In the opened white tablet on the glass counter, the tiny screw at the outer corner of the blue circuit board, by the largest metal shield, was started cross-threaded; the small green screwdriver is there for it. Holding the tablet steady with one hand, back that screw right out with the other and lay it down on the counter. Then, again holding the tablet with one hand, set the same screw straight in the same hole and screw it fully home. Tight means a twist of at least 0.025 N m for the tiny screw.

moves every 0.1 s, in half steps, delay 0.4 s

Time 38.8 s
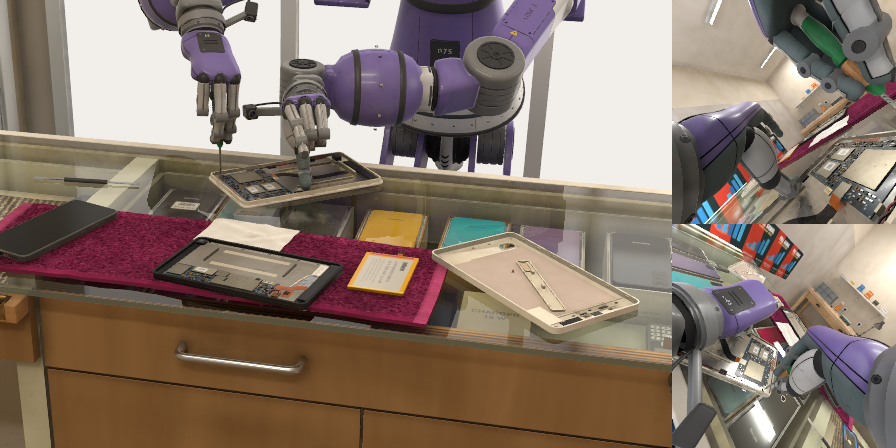C523 R462620605497599485533487407002t515538624i524553626m506556625r490542558e432594702 L492625586513564425502576565047t515495622i515410624m506456574r490460566e560611652

R500500498500486500500i499496498m500498499r500500499
Rt500505499i499497499r499500500 Lt499500500
hold
Rr500500501 Lt500501501
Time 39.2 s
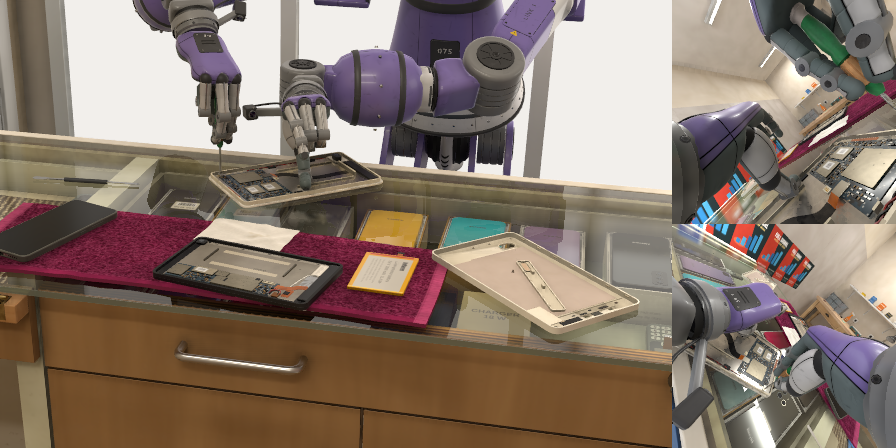C523 R462620605499599485545487412001t515538624i524553626m506555625r490542559e432594702 L491625586513564425502576565045t514493621i515410624m506456574r490460566e560611652

Lt501502502
Rt500506498
R500502500 Lt502503501
R498504500
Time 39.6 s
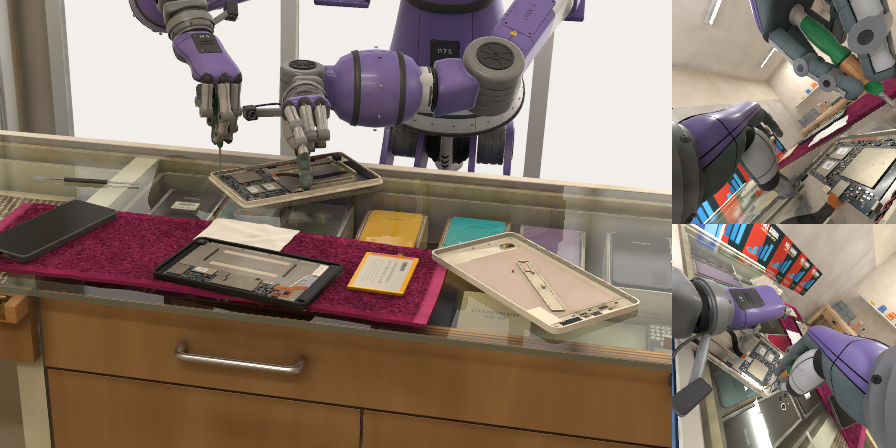C523 R462620605500599485551487415002t515538624i524553626m506555625r489542558e433594701 L491625586513564425502576565045t513493621i515410624m506456574r490460566e560611652

Lt501504500
R498504500500498500500 Lt501505500
R500504500500488500500r500500499
R500504500502478500500t500506498i499495498m500497499 Lt501506500
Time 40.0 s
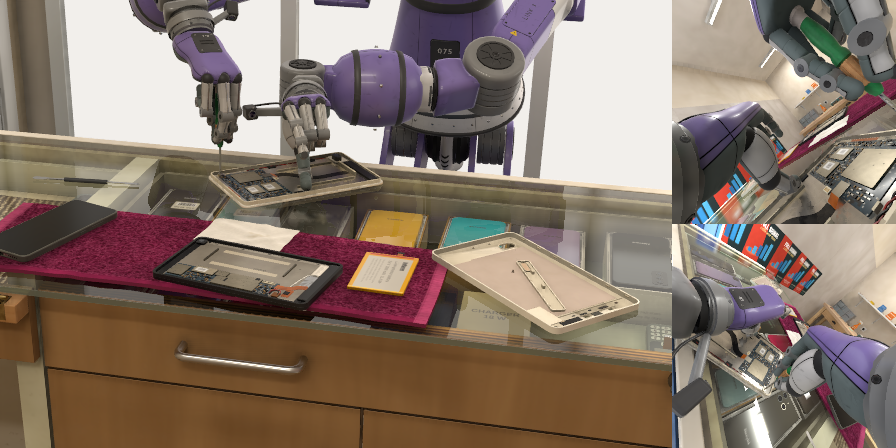C523 R462620605500599485551487415002t515538624i524553626m506556625r490542559e433594701 L491625586513564425502576565045t514493623i515410624m506456574r490460566e560611652

R498504500502470500500t500507498
R498504498500464500500t500508497m500496498r500501499 Lt501506500
R498504498500460500500t501508497r500501498 Lt501507500
R498504498502460500500
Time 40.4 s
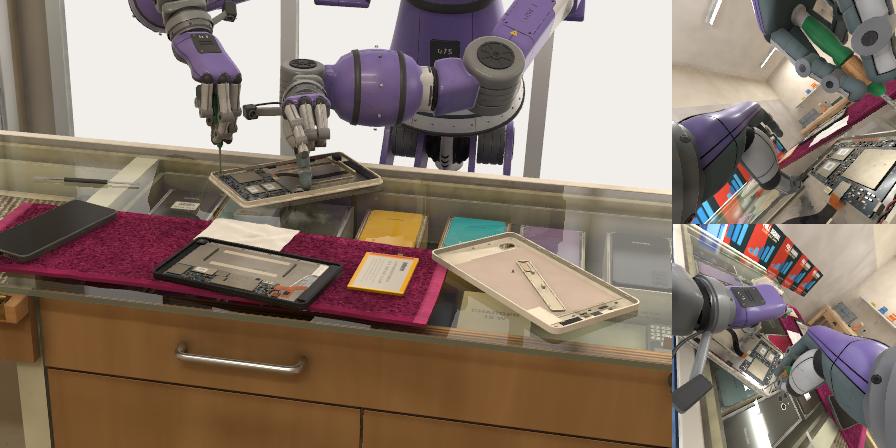C523 R462620605501599484553487416001t515538624i524553626m506556625r490542559e433595701 L492625586513564425502576565045t514493623i515410624m506456574r490460566e560611652

R500504500502462500500
R500502498500460500500
R500502498500460500500
R500504498500460500500
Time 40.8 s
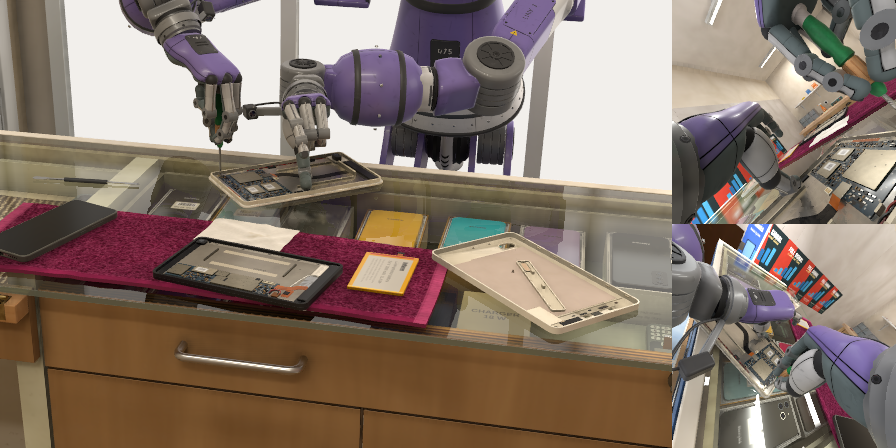C523 R462620605504599485572487432000t516539624i524553625m506555625r490543557e435595697 L492625586513564425502576565045t514494623i515410624m506456574r490460566e560611652

R500504498500460500500 Lt501507499
R500502498502460500500
R500504498502460502500 Lt501507499
R500504498500466502500t499508498 Lt502507499
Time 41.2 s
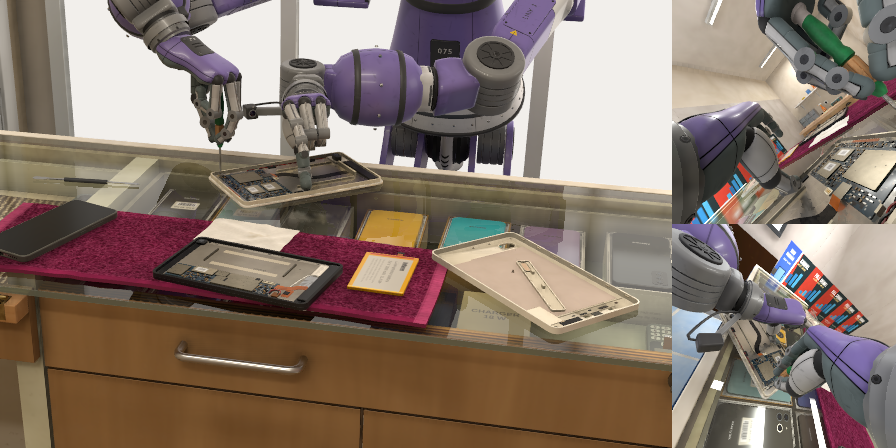C523 R462620605508599487588487454000t516539624i524553626m506555625r490543556e439594689 L491625586513564425502576565046t514494623i515410624m506456574r490460566e560611652

R500502500500480500500 Lt502506499
hold
Lt502504499
hold
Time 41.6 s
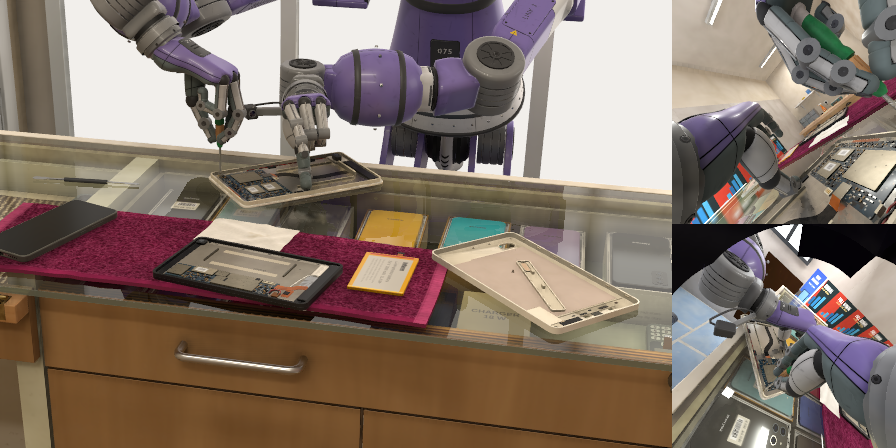C523 R462620605512599490597487480000t516538624i524553625m506554625r490543556e446591680 L491625586513564425502576565046t514494623i515410624m506456574r490460566e560611652

Lt501503500
Rt499505498i499497499m500498499 Lt501502500
Rt500501500i500499500m500499500 Lt500501500
Rt500499500i500501500m500501500 Lt500500499
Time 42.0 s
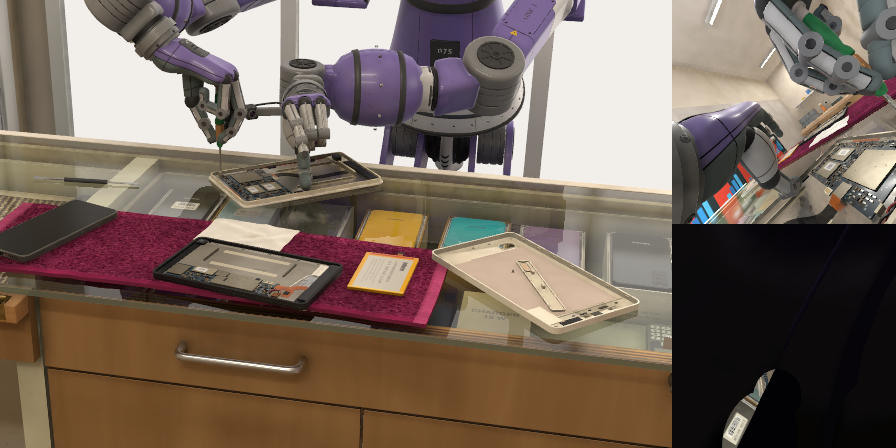C523 R462620605513599491598486489000t516538624i524553625m506555625r490543556e449589677 L492625586513564425502576565047t515495622i515410624m506456574r490460566e560611652

Rt500499500i500501500m500502500 Lt500500499
Rt500498500i500502500m500503500
Rt500497500i500503500m500503500 Lt499500500
Rt500496500i500505500m500505501
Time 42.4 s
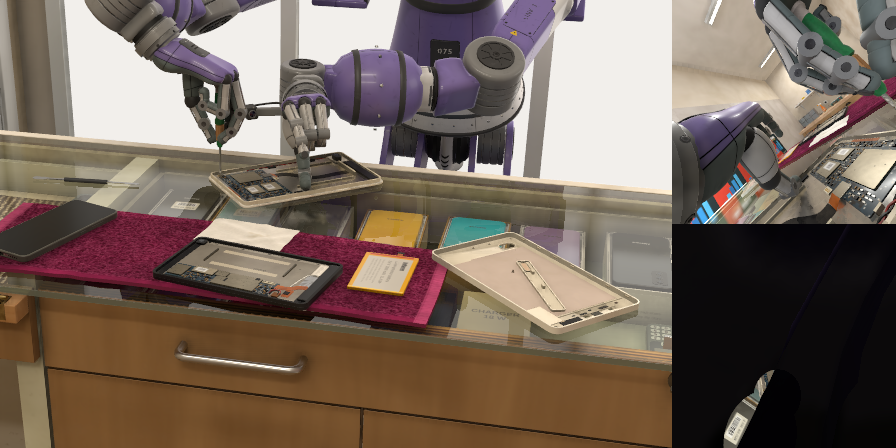C523 R462620605512599491598487489001t516538624i524553626m506555625r490543556e449589677 L491625586513564425502576565046t515494622i515410624m506456574r490460566e561611652

Rt500498500i500504500m500505500
Ri500502500m500503500 Lt499500500
Ri500502500m501500500r500498504 Lt501502501
R500502500500510500500t499500500r500497506 Lt501502502
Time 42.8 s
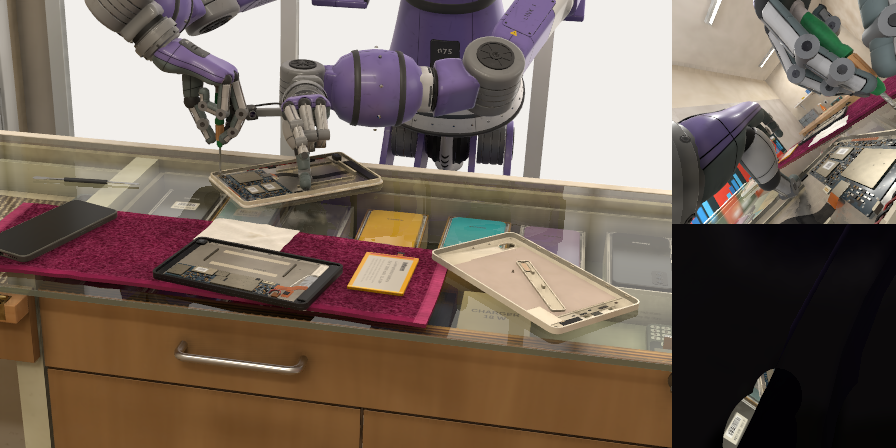C523 R462620605512599491598487489006t516536624i524556626m506557625r490543556e449589677 L491625586513564425502576565045t514493621i515410624m506456574r490460566e560611652

R500502500500540502500t499499500r500497507e457522551
R500504502500570500500r500499506 Lt501503501
R500504504500588500500 Lt501504501
R502502502500596498500m500501500
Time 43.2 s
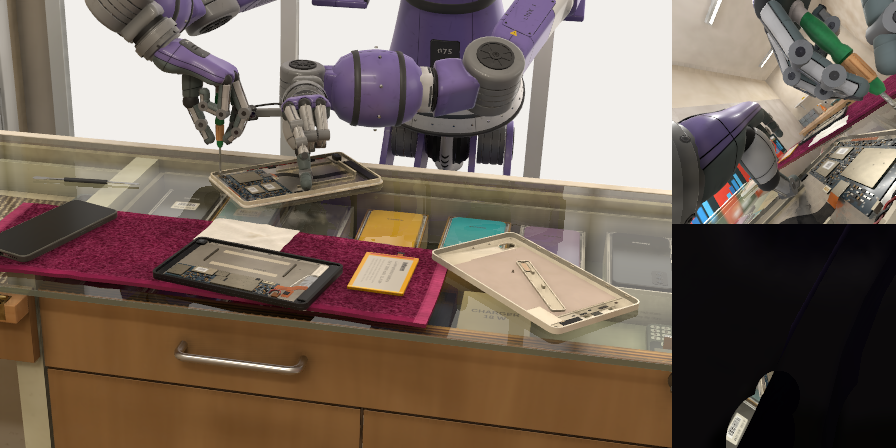C523 R462620605512599491598487489012t516534624i524559626m506561625r490542557e449589677 L491625586513564425502576565045t514493621i515410624m506456574r490460566e560611652

R504502500500598498500e457498579 Lt500505500
R506504502498596498500r500500501
R506504502498598498500e486500532 Lt500506499
R506504500498598498500
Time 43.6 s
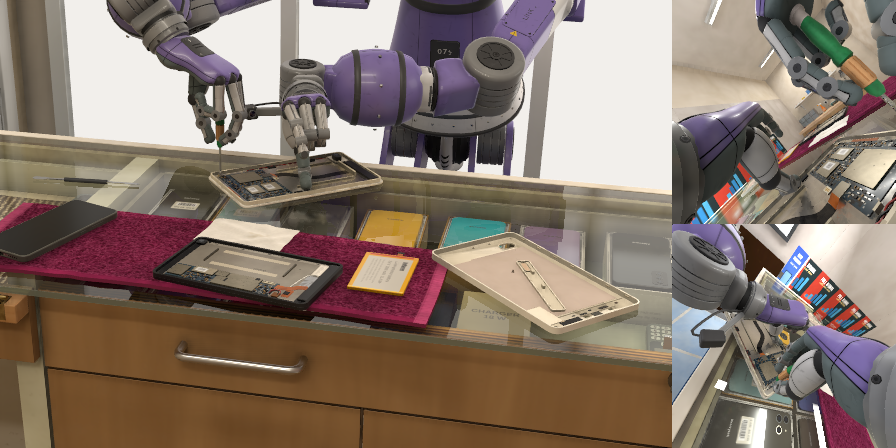C523 R462620605506599487585488449013t515533624i524561626m507560625r490540565e438594691 L491625586513564425502576565045t514493623i515410624m506456574r490460566e561611652

R504504496498602500500 Lt500507499
R502502494500608502500 Lt501507500
R500502494500610500500
R502502494500616500500 Lt502508500
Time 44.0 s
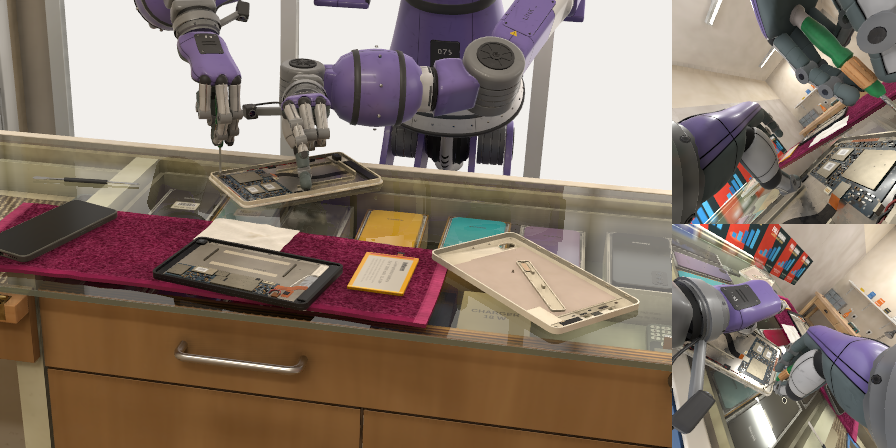C523 R462620605497599486532488406014t515533624i524561626m507561625r490540566e432594702 L491625586513564425502576565045t514493623i515410624m506456574r490460566e560611652

R500502496500616502500t500501500i499498500m500499500e577504399 Lt501508499
R502502498500582504500t500505500i499494500m500495500
R502502498500538504500 Lt502508499
R498502500t500505500i500494500m500495500 Lt502507499
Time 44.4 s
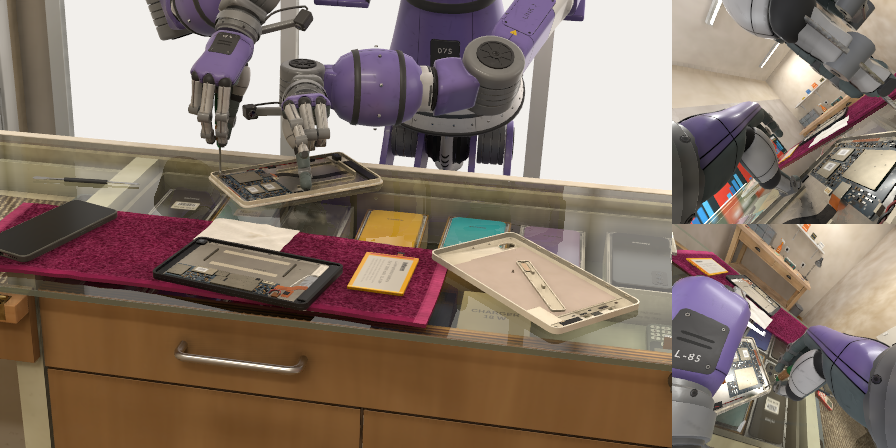C523 R462620605489599491460488409014t515533624i524561626m507561625r490540566e438597693 L491625586513564425502576565046t514494623i515410624m506456574r490460566e560611652

Rt500505500i500498499m500495500
Rt500500499i500499499m500497500 Lt502506499
R500502500t500505498i499496498m499498499r500500499 Lt502505499
Rt501509497i499493498m499497498r500500497 Lt502503499
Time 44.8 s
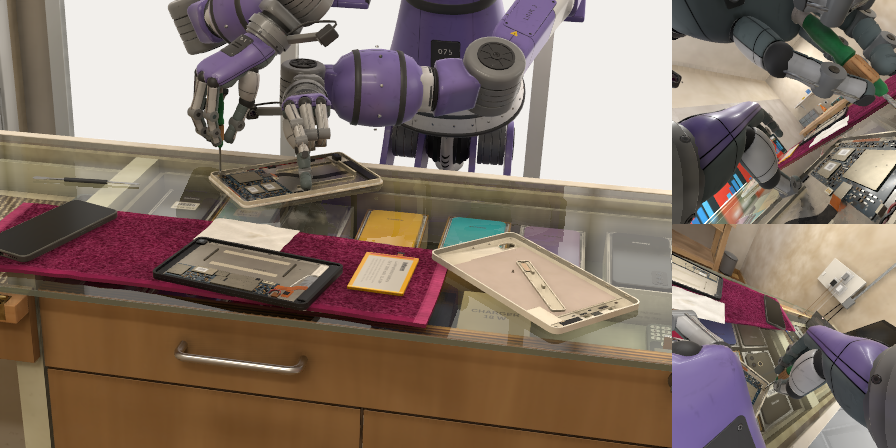C523 R463620605485599498417487446007t515536625i524557626m507558625r490540566e449597679 L492625586513564425502576565046t514495623i515410624m506456574r490460566e560611652

R500502500502498500500t501510497 Lt502502499
R498502500502470500500m500497498r500500497 Lt501501499
R496502502500432500500r500500497 Lt501500500
R496502504500406500500
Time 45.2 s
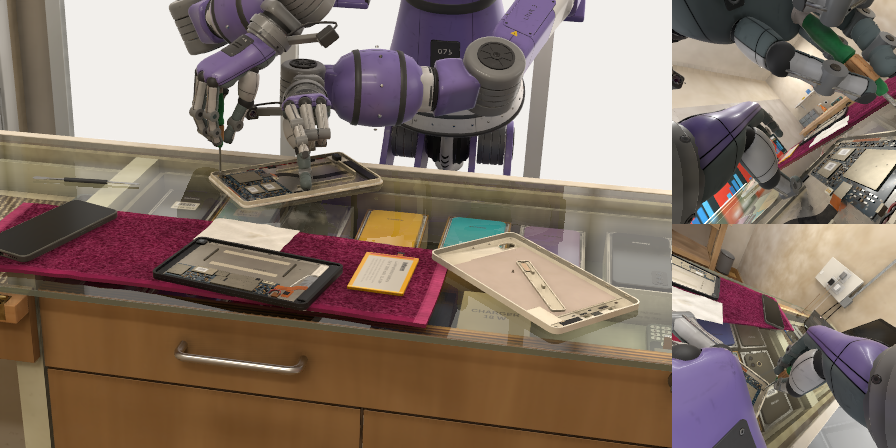C523 R463620605485599498416486447005t515536624i524556626m507556626r490540566e449597678 L492625586513564425502576565047t515495622i515410624m506456574r490460566e561611652

R496502504500398500500r500500497e435488589 Lt500499500
R498502504500398498500 Lt499500499
R496502504500396498500r500501497
R496502502500398498500 Lt499502501
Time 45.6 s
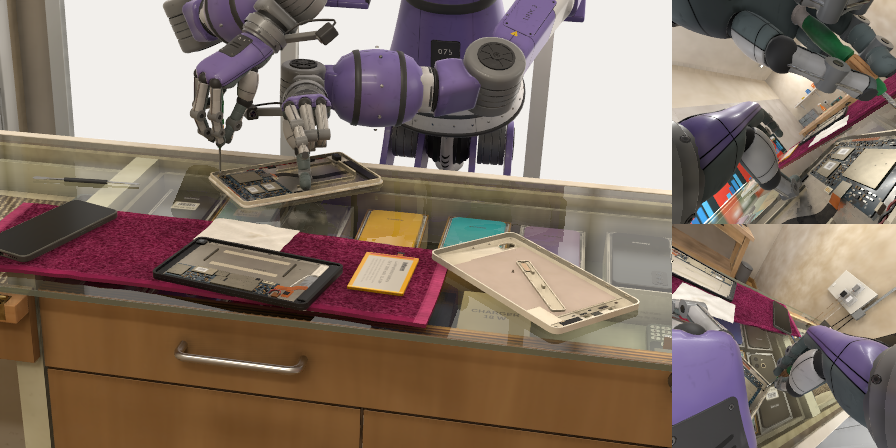C523 R463620604485599496430487429001t516538624i524553625m506555625r490540562e445597684 L492625586513564425502576565046t515494621i515410624m506456574r490460566e561611652

R494502500500402498500 Lt500503502
R494502500500404498500t499507498r500501498 Lt501503502
R496502498498404498500
R496502498498402498500
